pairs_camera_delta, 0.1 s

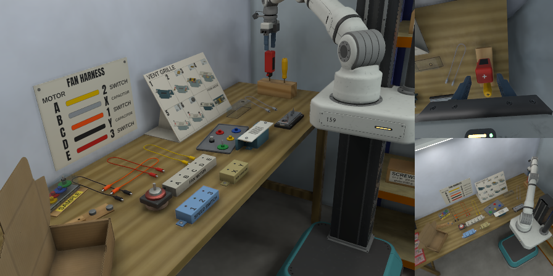R 313 -459 1887, 6 90 43, 60 -37 71, 56. Base. Camera 650, -6 -90 -42

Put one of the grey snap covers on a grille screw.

position x=-18 y=-15 z=-35 rotation rx=+0.0 ry=-0.5 rz=-0.2 | base forward=+0 left=+0 turn_left=+0.0
